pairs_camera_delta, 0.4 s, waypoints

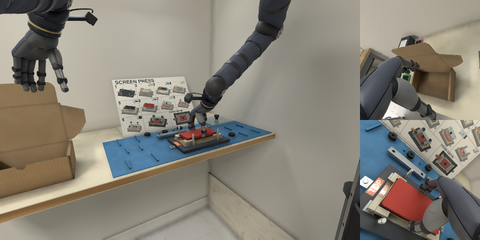R 76 51 760, 7 96 29, -46 -23 86, 66, tips 14 7 124, 24 88 125, 6 88 125, -11 43 55, -22 42 51. L -340 -86 468, 3 96 27, 90 9 -43, 96, tips 15 12 123, 21 -106 124, 4 -106 125, -13 -107 122, -28 -104 102. Camera 301, -3 -96 -27

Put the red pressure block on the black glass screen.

R: position x=+0 y=+3 z=+1 grip=-14 thumb thumb_x=+1 thumb_y=+7 thumb_z=+0 index index_x=+0 index_y=-4 index_z=+0 middle middle_x=+0 middle_y=-3 middle_z=-1 ring ring_x=+0 ring_y=+0 ring_z=+0 little little_x=+0 little_y=+0 little_z=+0 | L: position x=+0 y=+0 z=+0
